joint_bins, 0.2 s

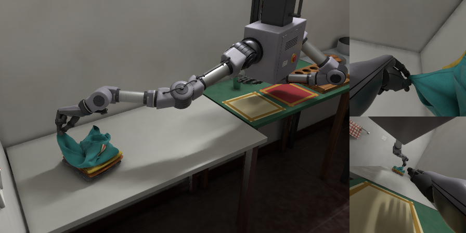R joints -61 14 141 -96 60 96, 108 -39 862, 9 60 -80, 36 72 59, 29, tips 55 104 74, 30 143 97, 5 154 102, -20 144 98, -44 122 85. L joints 23 71 48 49 -36 -32, 401 949 972, 1 66 -75, -96 -20 -19, 0, tips 15 -52 122, 22 -63 125, 5 -39 121, -12 -43 55, -28 -40 50. Torso joints 349. Base. Camera -676 1438 1703, 58 -63 -52, -74 -67 -2

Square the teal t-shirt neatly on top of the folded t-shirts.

128 128 128 128 128 128 77 128 128 128 128 128 128 128 128 128 128 128 128 128 128 128 131 126 126 125 129 126 0 128 128 128 128 128 128 128 128 128 128 128 128 128 128 128 128 128 128 128
